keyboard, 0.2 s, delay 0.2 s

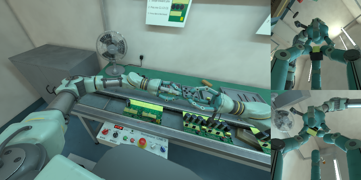R 266 334 321, -93 1 37, -24 -78 -58, 33, tips 0 -25 146, 21 13 147, -22 12 147. L 213 342 346, 92 2 -38, 37 -27 89, 18, tips 0 18 145, 16 -7 146, -14 -7 145. Base. Head 22 42. Camera 680, 2 68 73, 100 -3 0

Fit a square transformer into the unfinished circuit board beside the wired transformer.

R> a1 w2 L> a1 f1 w2 x15 B 1 8 1.8
